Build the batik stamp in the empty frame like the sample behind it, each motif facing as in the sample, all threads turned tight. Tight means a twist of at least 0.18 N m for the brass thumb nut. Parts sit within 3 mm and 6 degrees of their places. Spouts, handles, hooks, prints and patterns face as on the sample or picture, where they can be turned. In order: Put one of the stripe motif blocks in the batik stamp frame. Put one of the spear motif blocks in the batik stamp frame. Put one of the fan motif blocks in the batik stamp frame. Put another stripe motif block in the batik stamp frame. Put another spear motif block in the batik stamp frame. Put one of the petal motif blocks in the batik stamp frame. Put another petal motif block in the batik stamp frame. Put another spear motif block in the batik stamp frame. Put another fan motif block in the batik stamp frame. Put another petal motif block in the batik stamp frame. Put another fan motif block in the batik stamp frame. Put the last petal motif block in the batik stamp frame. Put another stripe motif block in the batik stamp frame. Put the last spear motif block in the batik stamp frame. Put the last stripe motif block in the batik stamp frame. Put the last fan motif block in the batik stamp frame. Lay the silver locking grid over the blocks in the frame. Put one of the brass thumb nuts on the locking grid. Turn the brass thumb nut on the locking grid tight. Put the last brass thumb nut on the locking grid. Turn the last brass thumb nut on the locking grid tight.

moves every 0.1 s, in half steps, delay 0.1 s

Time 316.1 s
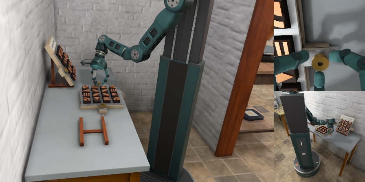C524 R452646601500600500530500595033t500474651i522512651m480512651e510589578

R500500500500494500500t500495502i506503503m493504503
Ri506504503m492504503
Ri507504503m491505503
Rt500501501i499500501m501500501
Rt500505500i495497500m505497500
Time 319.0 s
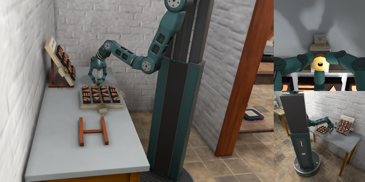C524 R452646601500600500596500470023t500481652i518510652m483510652e525599562

hold
Rt500508496i488493494m511494494
Rt500503499i496498499m504498499
R502498497499498497500t500499500i501500500m499500500
Rt500499500m499501500
Rt500498499i501501499m498501499
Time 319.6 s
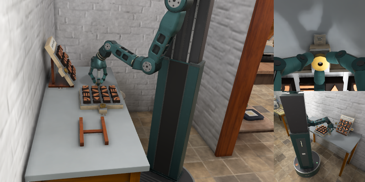C524 R452646601499600500595501468025t500480652i519511653m482510653e525599562

Rt500498499i502501499
Rt500495500i504502500m496502500
Ri504502500m496502501
Ri502501500
hold
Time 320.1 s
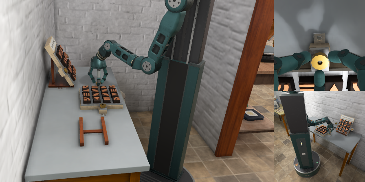C524 R452646601500600500595500469034t500475652i523513653m479512652e525599562

Rt500499500m499501500
R500498500
R500498500500494500500
R500498500500464500500
R502500501500430500500
R501498503500410500500
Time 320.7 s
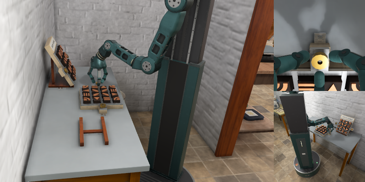C524 R452646601500600500597499478037t500473652i523513652m477513652e524599563

R499500502500406500500
R499500502500406500500
R500500500500406500500
R500498500499406502500
R500500500499408502500
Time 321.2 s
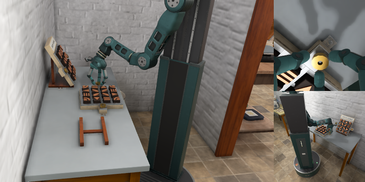C524 R452646601501600501583499556037t500473652i523513652m477513652e519596570

R499500502500408500500
R499500502501414498500
R498498499498444499500
R501500498498476499500
hold
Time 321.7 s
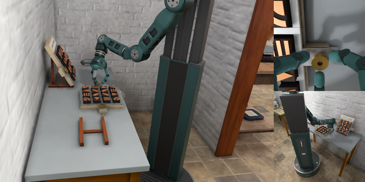C524 R452646601500600500525500597037t500473652i523513652m477513652e509589578

hold
R499498502
hold
Rt500505500i496498500m504497500
R500502500
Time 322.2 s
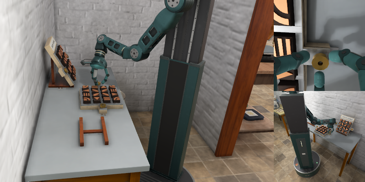C524 R452646601500600500523500597037t500473652i523513652m477513652e508589578

R500504500i496498500
Rt500505500i496498500m505497500
R500502500500520500500i496498500
R500500500500556500500t500504500i496498500m501500500
R500502500500584500500t500502499i496498498m504497498
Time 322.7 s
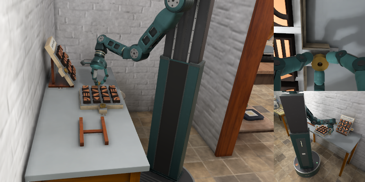C524 R452646601500600500527500596026t500480653i519511653m481511653e509589578

R500502500500592500500t500507496i491495495m510494494
R501502498502594501500t500511494i486492492m516491491
R501500498502594501500t500512495i485492492
R501500498500594500500t500510496i487493494m513492494
R501500498500592500500t500511496i486492493m514492493
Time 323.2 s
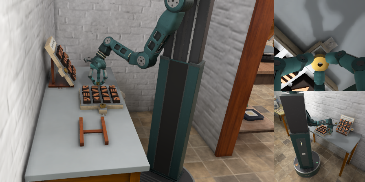C524 R452647601501600500587499549023t500481652i517510652m483510652e519596570

R501500498502594501500t500511495
R501500498502594501500
R501498498500574500500
R501498498500538500500
hold
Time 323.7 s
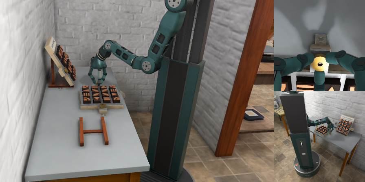C524 R452647601500600500596500473023t500481652i518510652m483510652e525599563

Rt500509496i488493494m512493494
Rt500507497i490494495m510494496
Rt500504499i495497498m505497498
Rt500501500i499500500m501500500
R501498498t500499500i501500500m499500500
R501496498t500499499m499501499
R501498498500480500500t500498499i501501499m498501499
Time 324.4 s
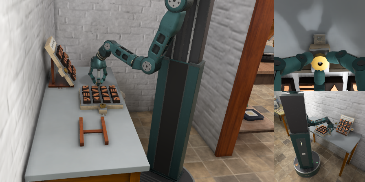C524 R452646601500600500595500469026t500479653i519511653m482511653e525599562

R501498498500446500500t500498499i502501499m498501499
R502500501500418500500t500495500i504502499m496502500
R501498503500408500500i504502500m496502501
R499500502500406500500i502501501
R499500502500406500500
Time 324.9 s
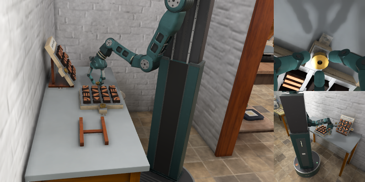C524 R452646601500600500597500525036t500474652i523513652m478513652e523598566

R499500502500406500500
R499500502500406500500
R500500500500408500500
R500500500498408499500
R500498500498426499500
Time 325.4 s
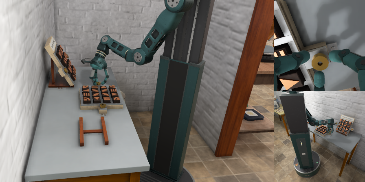C524 R452646601500600501547499588037t500473652i523513653m477513652e514592575

R498498499500462500500
R500500500500490500500
hold
hold
R500500500t500504500i495497499m504498500
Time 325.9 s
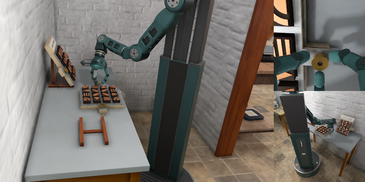C524 R452646601500600500523500597037t500473652i523513653m477513652e509589578

R500502500
Ri495497500m504497500
R500502500500506500500t500504500i496498500m504497500
R500502500500536500500t500504500i496498500m505497500
R500502500500570500500i501500500m500500499
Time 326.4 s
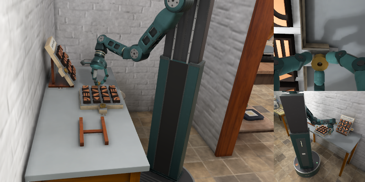C524 R452646601500600500527500596026t500478652i518510653m481511653e509589578

R501502498500590500500t500501499i497498498m504498498
R501502498500594500500t500505497i491495495m510494495
R501502498500594500500t500510496i485491493m515491493
R501500498500594500500t500511495i484491492m515491492
R501500498502594501500
